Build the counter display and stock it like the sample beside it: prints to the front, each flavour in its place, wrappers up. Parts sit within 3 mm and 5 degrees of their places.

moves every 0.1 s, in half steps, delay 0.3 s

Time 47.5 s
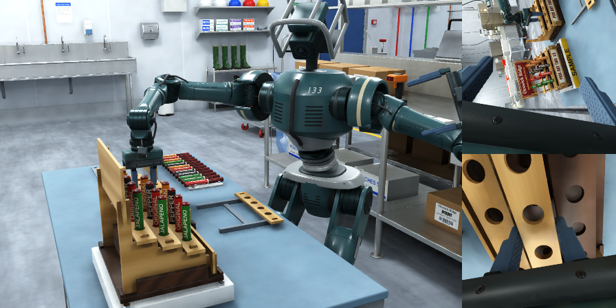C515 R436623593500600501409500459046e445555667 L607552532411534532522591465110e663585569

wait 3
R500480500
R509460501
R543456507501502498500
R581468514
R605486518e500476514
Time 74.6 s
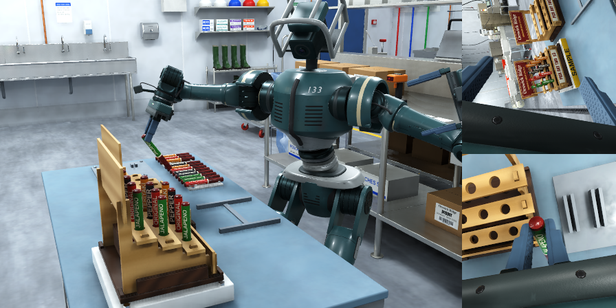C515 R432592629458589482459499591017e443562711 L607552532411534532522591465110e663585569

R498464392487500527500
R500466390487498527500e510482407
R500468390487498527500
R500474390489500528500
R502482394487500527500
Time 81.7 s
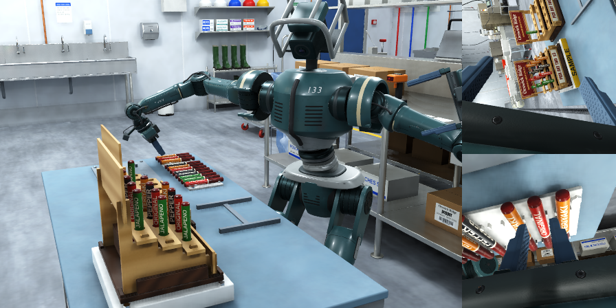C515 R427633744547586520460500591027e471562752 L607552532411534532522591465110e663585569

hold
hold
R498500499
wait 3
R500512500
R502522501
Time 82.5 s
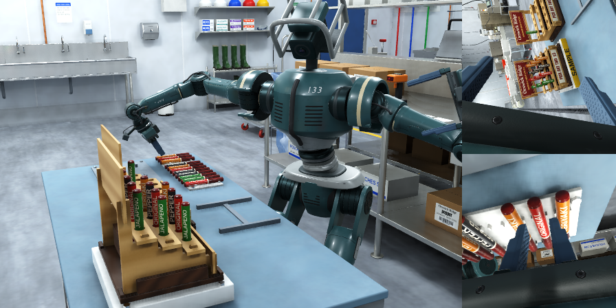C515 R427633744546586521459500591027e470562752 L607552532411534532522591465110e663585569

R502528501
R500526500500502500500
R500524500
R498520499
R500514500
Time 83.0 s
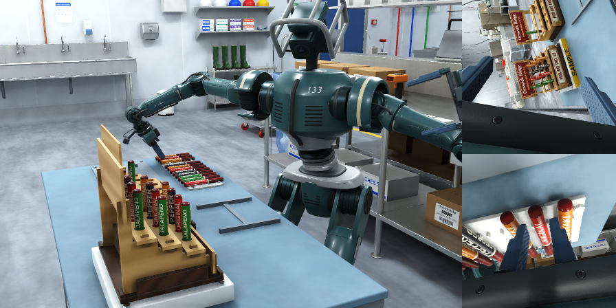C515 R427638744546586520460500591027e470562751 L607552532411534532522591465110e663585569

hold
R500500500
hold
R500500500500500500487
hold
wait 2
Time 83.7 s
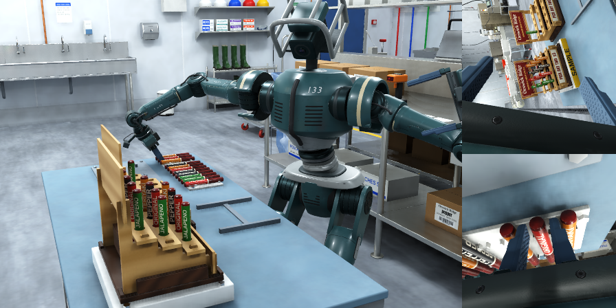C515 R427641744546586520460500592027e468562750 L607552532411534532522591465110e663585569

hold
R500500500500500500496
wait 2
R501478498
R501456491498498503500
R499440464494500513500
R498438432490500520500e534496524
R498440411489500524500e527504520
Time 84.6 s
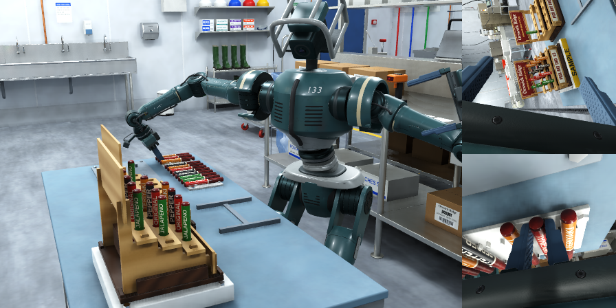C515 R427640744546586520460500592017e468562750 L607552532411534532522591465110e663585569

R499444402488500526500e516508513
R498450396487500527500
R499454395485500526500
R500456393488500526500
R500456393488500526500
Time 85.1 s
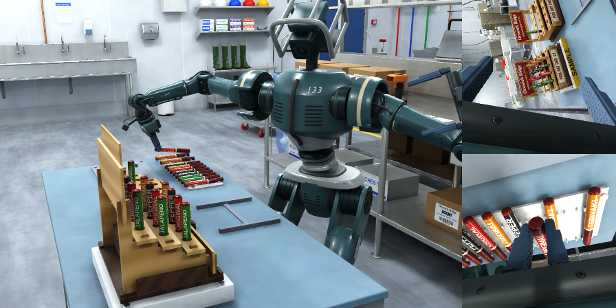C515 R427625727530594514460500591017e475562755 L607551532411534532522591465110e663584569

R498456392488500526500e476510482
R498458392485500526500e471514479
R498458392487500527500
R498456392487500527500
R498460392488500526500
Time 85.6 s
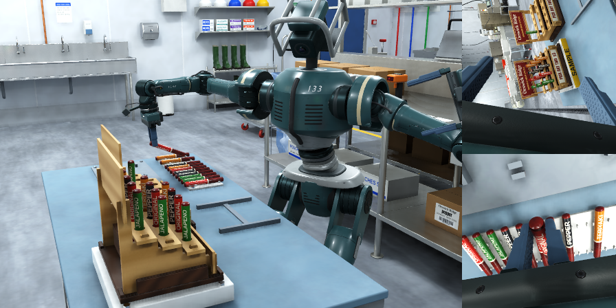C515 R426613699506600503460500591017e473562754 L607552532411534532522591465110e663585569

R500460390488500526500
R500460390487500527500
R500458390487498527500
R498460389487498527500
R498460389487500527500
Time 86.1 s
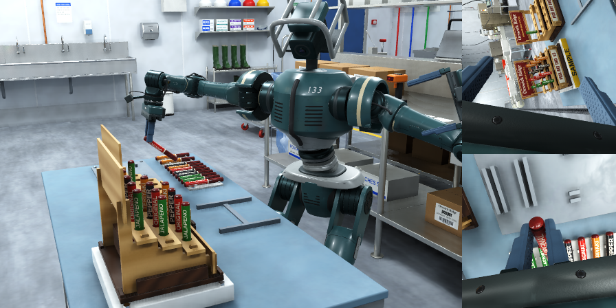C515 R426602670482598492460500592017e462564744 L607552532411534532522591465110e663585569

R500462390487500527500
R500462390487500527500
R500462390487500527500e465490403 Le500500500
R500462390487500527500
R501462388487500527500
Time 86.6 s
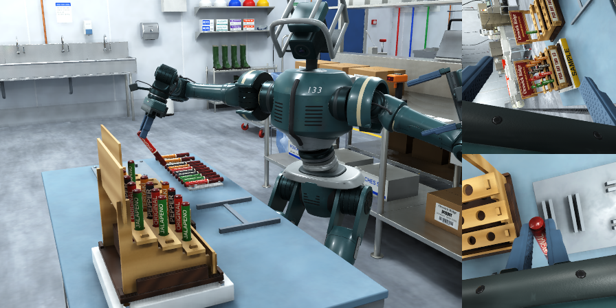C515 R426592642458589482459500591017e448564724 L607552532411534532522591465110e663585569

R501466388487500527500
R501466388489498528500
R502468387489498528500
R502474387487500527500
R501482391488500526500e513490406
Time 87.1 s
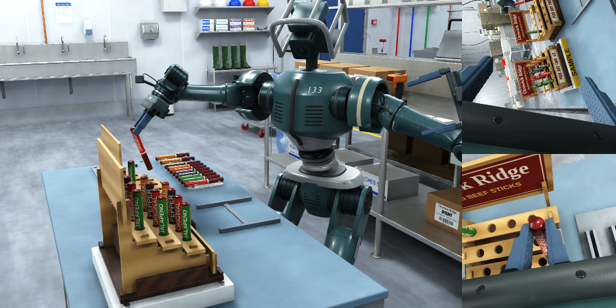C515 R425582613438574473460500591017e441562698 L607552532411534532522591465110e663585569

R502498413490498522500
R501508439491498518500
R499512468
hold
R500500500500500500500
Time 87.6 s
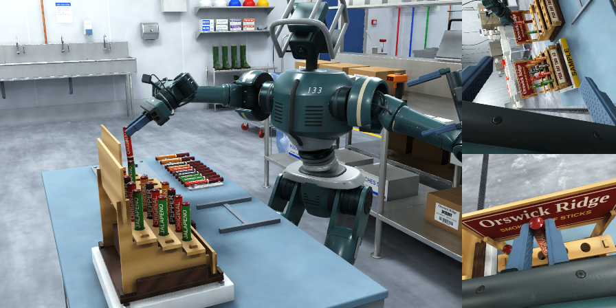C515 R426577585423554466459499591017e443561673 L607552532411534532522591465110e663585569

hold
R499502502
R499510502
R499520502
R499534502
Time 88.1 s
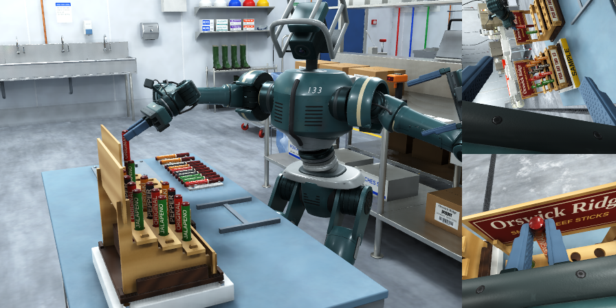C515 R426578581421550464459500591017e443562670 L607552532411534532522591465110e663585569

R497544501
R499552502
R500552500
R501546498
R500538500
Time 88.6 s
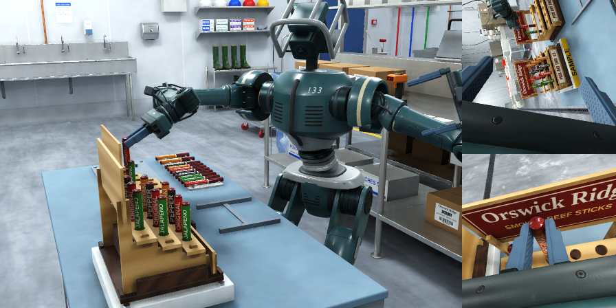C515 R426585581421550465459500591017e443565671 L607552532411534532522591465110e663585569

R502530501
R500522500
R500512500
hold
hold
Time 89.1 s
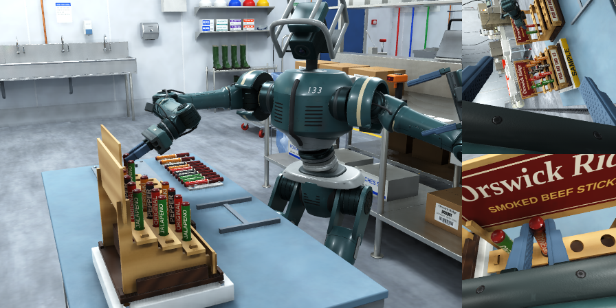C515 R426596581421550465459500591017e443570672 L607552532411534532522591465110e663585569

hold
R500502500501502498510
hold
hold
hold
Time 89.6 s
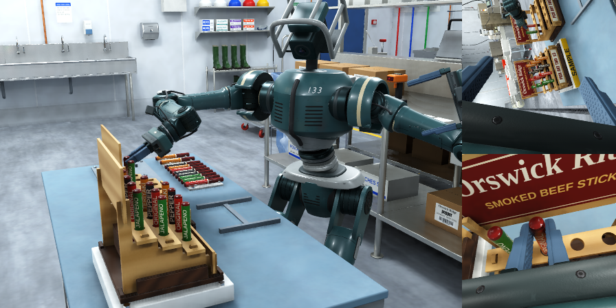C515 R426597581421550464459500591017e443570672 L607552532411534532522591465110e663585569

hold
hold
hold
hold
hold
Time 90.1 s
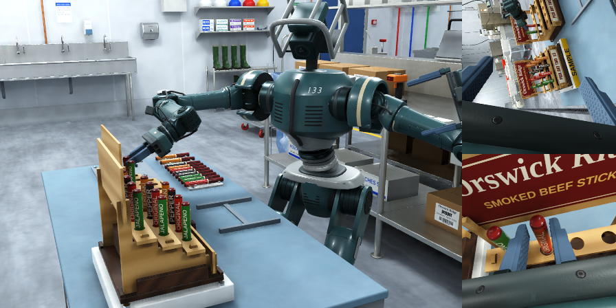C515 R426597581421551465459500591027e443570671 L607552532411534532522591465110e663585569

hold
R516484508
R529474521501498498500
R529486554508498488500
R517510587512500477500e486488570
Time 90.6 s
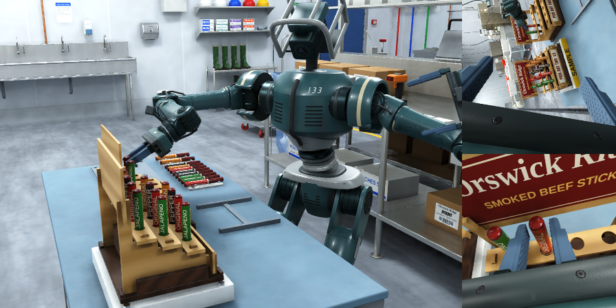C515 R426597581421551465459500591027e443570671 L607552532411534532522591465110e663585569

R510526609513502468500e486492596
R508532617516502465500e491496606
R507536619517500463500e499496612
R505536618517500463500
R505536618517502463500
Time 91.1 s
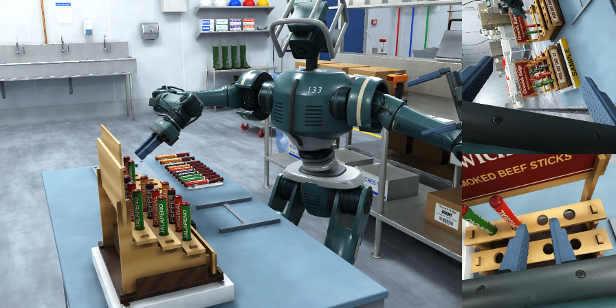C515 R432597600431566469459500591027e441568684 L607551532411534532522591465110e663585569

R505536618517502463500
R506536616516500465500
R506534616516500465500
R506536616516500465500
R506534616516500465500
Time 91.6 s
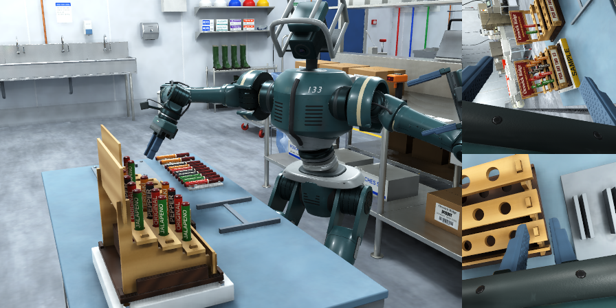C515 R433606631456588481459500591027e444567712 L607552532411534532522591465110e663585569

R506534616516502465500
R504534615517502466500
R504534615517500466500e545494555
R504532615516500465500e545496548
R504532615516500465500e541494540
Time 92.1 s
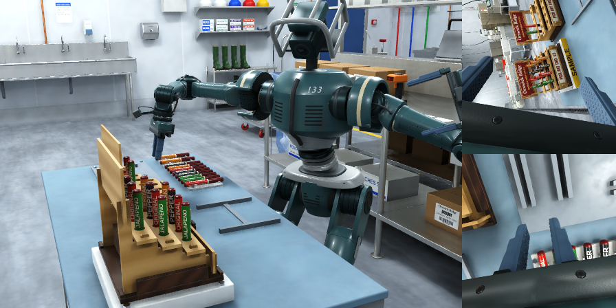C515 R435615661486599493460501592027e456564737 L607552532411534532522591465110e663585569

R506532616517500466500e534490532
R506534616517500466500
R504534615516500465500
R504534612516500465500
R504534608516500468500
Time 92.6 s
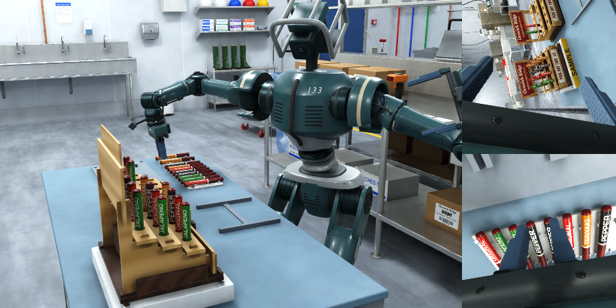C515 R437623691517598507460500592027e467562749 L607551532411534532522591465110e663585569

R505532589513500473500
R502526563510500480500
R500516533507498490500
hold
hold
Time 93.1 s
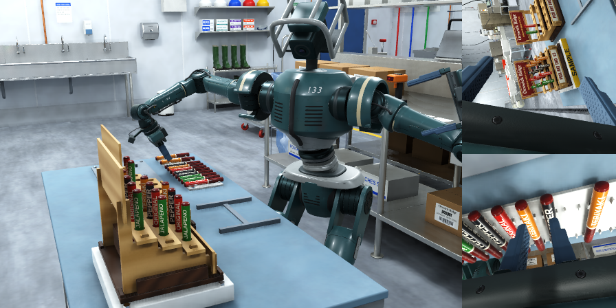C515 R438632717544588518460501592027e470559751 L607552533411534532522591465110e663585569

hold
R500500500
hold
R500510500
R500522500
R500528500
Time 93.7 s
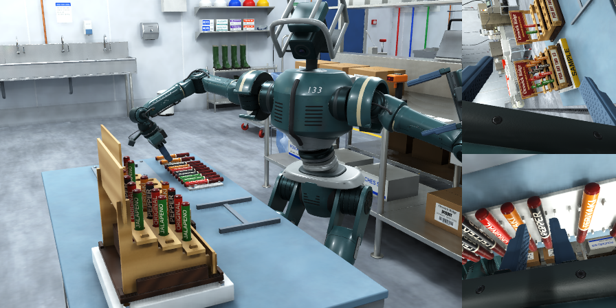C515 R438633720546586521459500591027e469559750 L607552532411534532522591465110e663585569

R501528498e493510496
R501526498
R498522499500502500500
R499512502
hold
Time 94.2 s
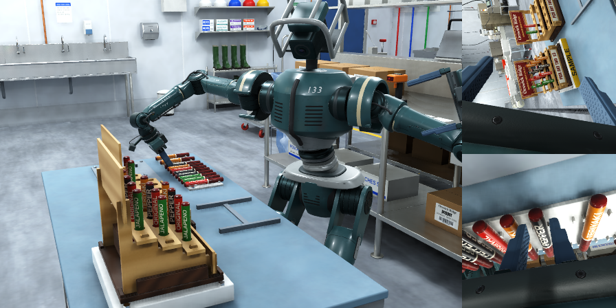C515 R438639720546586521460500591027e468560749 L607551532411534532522591465110e663585569

hold
hold
R500500500500500500487
hold
hold
hold
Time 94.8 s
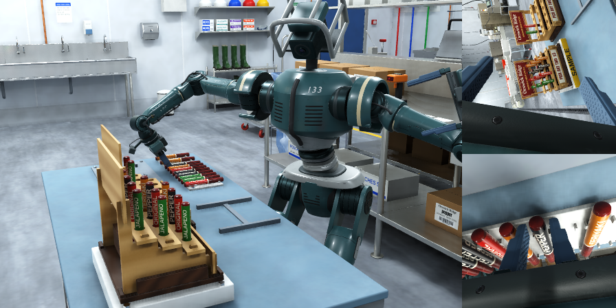C515 R438641720547586520460500592027e467561749 L607552532411534532522591465110e663585569

hold
R500500500500500500496
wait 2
R499478497499498502500
R498456489497498505500
R495436463493500515500
R492430435488500526500
R488430416487500532500
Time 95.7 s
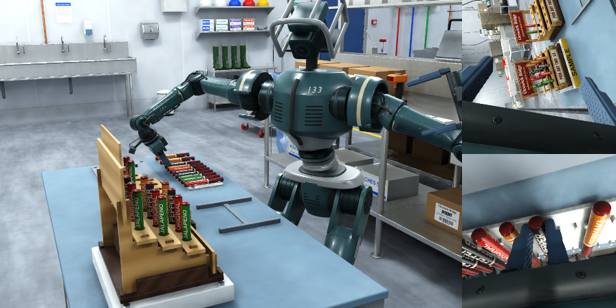C515 R438640720546586520460500592017e468560749 L607552532411534532522591465110e663585569

R485436405484500532500e500510500
R485440398484500532500e488518492
R486442396484500535500
R487444394484500535500
R486446396484500532500
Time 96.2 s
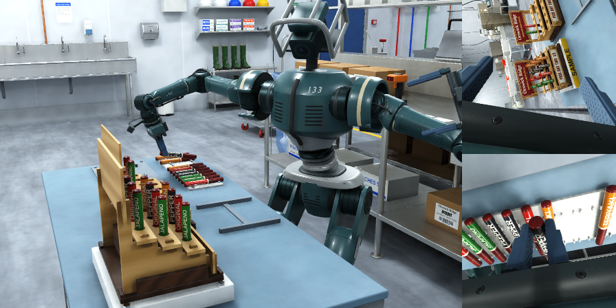C515 R435623703526596511459500591017e471560752 L607552532411534532522591465110e663585569

R485446395484500532500
R486448393486500533500
R485448390484500535500
R485448390483500534500
R487448391484500532500
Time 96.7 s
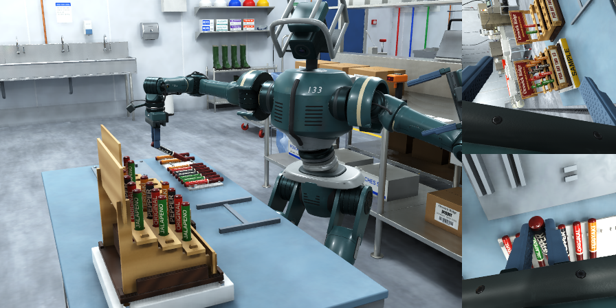C515 R431608676495600498459500591017e464562746 L607552532411534532522591465110e663585569

R486450393486500533500
R485450390484500535500
R485450390484498535500
R488452390486498533500e465496406 Le500500500
R486454389486500533500e471492408
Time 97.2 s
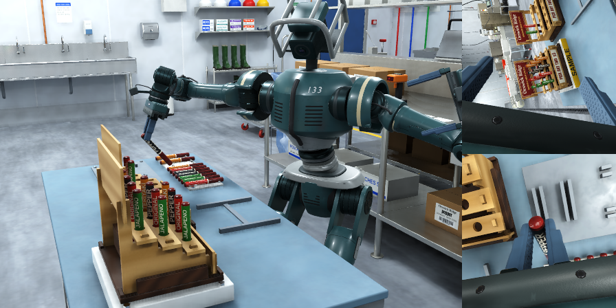C515 R428595648465592485460500591017e450564728 L607552532411534532522591465110e663585569

R487454387484500535500
R487458387484500535500
R487462387484500535500
R488472390484500532500
R491490411487498527500
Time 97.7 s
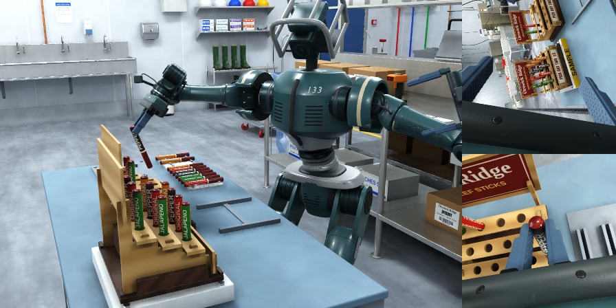C515 R424582619439575473459499591017e442564703 L607552532411534532522591465110e663585569

R494508439490498522500
R495512471
hold
R500502500500500500500
hold
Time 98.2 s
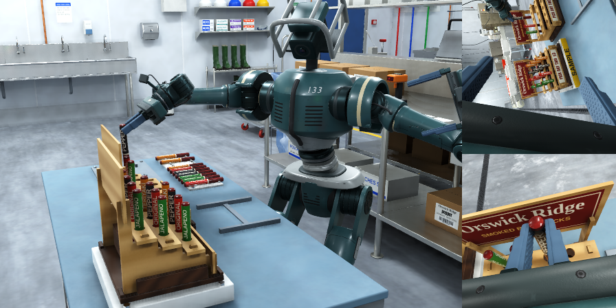C515 R421577594422552465459499591017e441565683 L607552532411534532522591465110e663585569

R500502500
R497510501
R496520502
R498534503
R500544500
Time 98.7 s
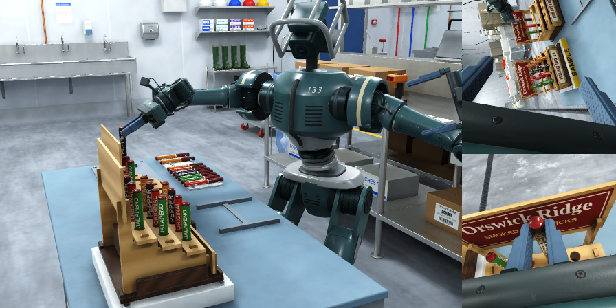C515 R421578592421550465459499591017e441566682 L607552532411534532522591465110e663585569

R500552500
R500552500e501514503
R500546500
R500538500
R500530500
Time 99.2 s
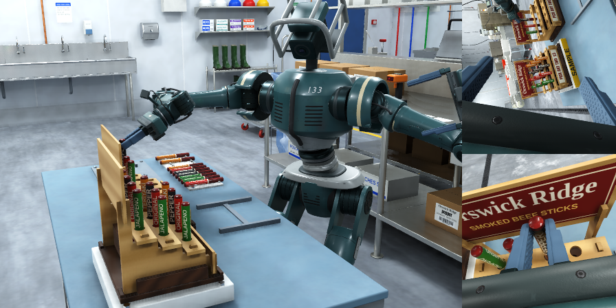C515 R421589593421551465459499591017e441570683 L607552532411534532522591465110e663585569

R502522501
R502512501
hold
hold
R500500500500500500510
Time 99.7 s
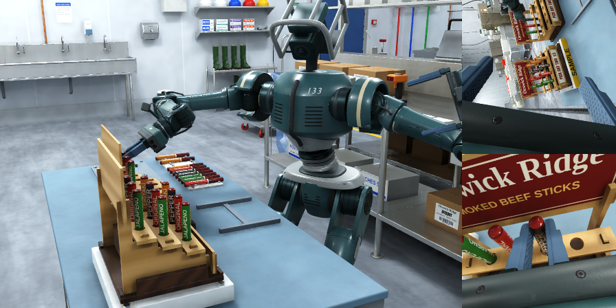C515 R421597593421551465459500591017e441573684 L607552532411534532522591465110e663585569

hold
hold
hold
hold
hold
hold
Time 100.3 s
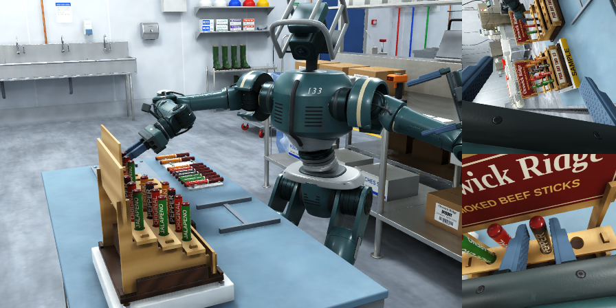C515 R421597593421550465459500591027e441573684 L607552532411534532522591465110e663585569

R513486506
R526476519501500498500
R524484551505500489500
R512506584509500479500
R503520606513502473500
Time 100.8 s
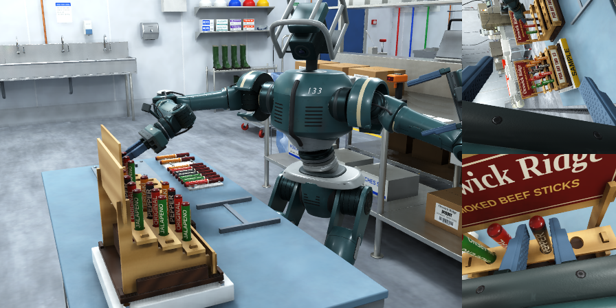C515 R422596593421551465459500591027e441573684 L607552532411534532522591465110e663585569

R500526614514500471500
R500528614513500468500e519482615
R500530614513500468500e527478613
R500530614514500471500
R498530613514500471500
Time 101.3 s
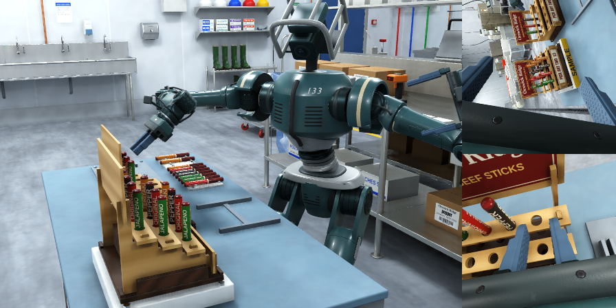C515 R425597614431566469459500591027e442570703 L607552532411534532522591465110e663585569

R498528613514502471500
R499530612514502471500
R499530612514500471500
R498528613513500468500
R498528613513500468500
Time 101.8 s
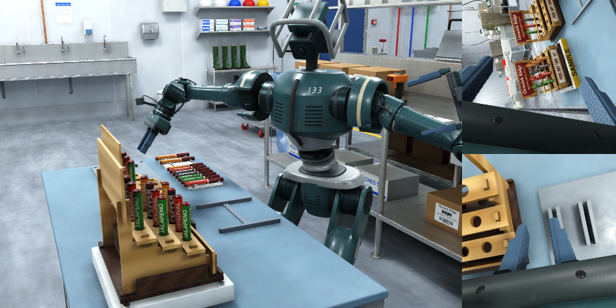C515 R425605644452585479459500591027e452565731 L607552532411534532522591465110e663585569

R498530613514500471500
R498530613514500471500e550490544
R497528615514500471500e544496535
R498528613514500471500
R498528613514500471500
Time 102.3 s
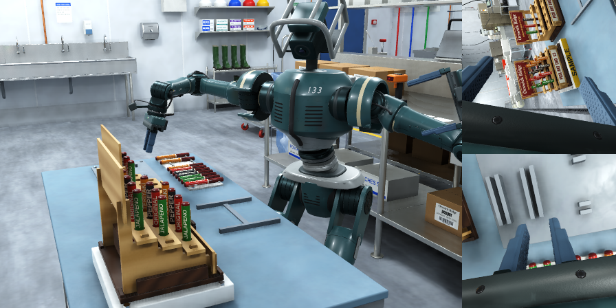C515 R425612673477597489459500591027e467561749 L607552532411534532522591465110e663585569

R498528613515500469500
R497528612514500471500
R498528613514500471500e507498504
R498528613514500471500
R498528610514500471500
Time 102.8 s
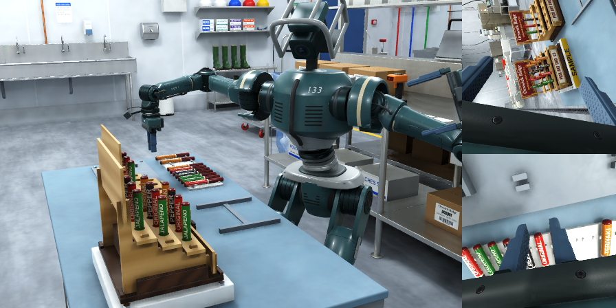C515 R425620703503600501459501591027e476558755 L607552532411534532522591465110e663585569

R498528610514500471500
R498530610514500471500
R495530607514500471500
R497528586512500477500
R498522563510498485500
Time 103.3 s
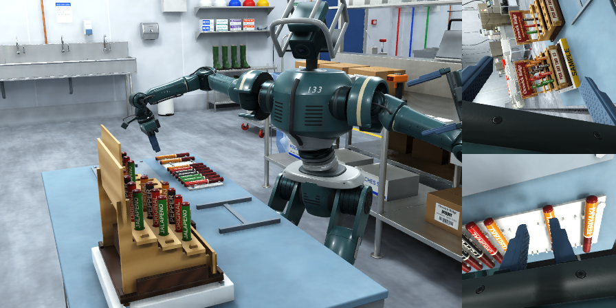C515 R424627732530595512460501592027e475557755 L607552532411534532522591465110e663585569

R498514532505498492500
hold
hold
R500500500
hold
